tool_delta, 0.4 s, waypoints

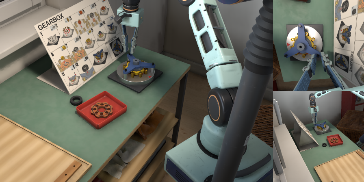R -2 799 1271, -1 100 0, -93 0 36, 19. Base. Camera 903, 2 63 77, 100 -4 0

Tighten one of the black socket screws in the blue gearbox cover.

R500499507500500500496 B500500500
